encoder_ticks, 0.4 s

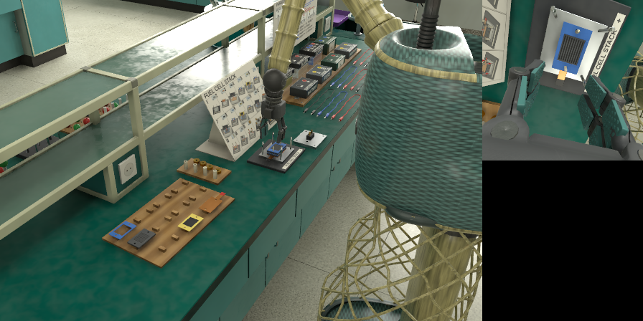R joints 138 32 3 134 92 26 -5, 506 -314 951, 1 0 -100, -96 29 -1, 60. Torso joints 759. Base. Camera 234 1411 1934, 19 -82 -53, -98 -22 0
3622,2407,2087,3569,3091,2338,1995,60,759,0,0,2048

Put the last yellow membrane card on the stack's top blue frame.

3560,2316,2217,3526,3167,2360,2062,60,759,0,0,2048
